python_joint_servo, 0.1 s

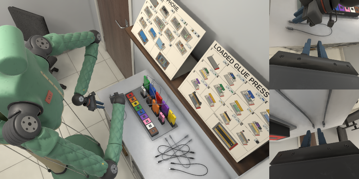R joints 39 17 -86 99 61 -45 150, 468 273 44, -16 69 -71, -97 -23 0, 23. L joints 44 47 -118 137 -20 -99 117, 366 163 97, 71 8 -70, 16 -99 4, 23. Torso joints 915. Base. Camera 578 -699 1625, 3 54 -84, 100 -9 -3
right.servo_j([0.683, 0.290, -1.509, 1.725, 1.059, -0.783, 2.620])
right.gripper.move(0.023)
left.servo_j([0.776, 0.812, -2.067, 2.386, -0.348, -1.720, 2.045])
left.gripper.move(0.023)
torso.move(0.915)
base.move(0.000, 0.000, 0.000)

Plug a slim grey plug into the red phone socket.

right.servo_j([0.672, 0.257, -1.523, 1.673, 1.052, -0.759, 2.606])
left.servo_j([0.776, 0.811, -2.067, 2.385, -0.348, -1.720, 2.045])
